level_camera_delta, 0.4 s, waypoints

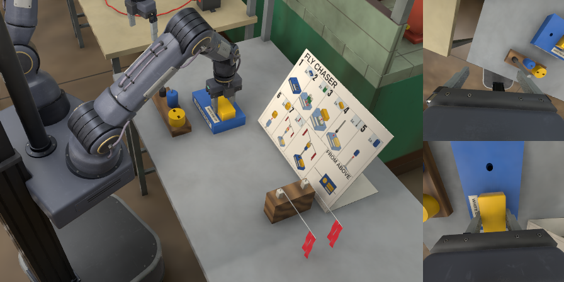R 48 1048 1134, 0 100 0, 91 0 42, 49. L -226 865 1319, 0 100 0, 69 0 -72, 110. Base. Camera 1109, 1 73 68, 100 -1 0

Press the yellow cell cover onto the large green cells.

R500497500500500500518 L500500500500500500500 B500500500
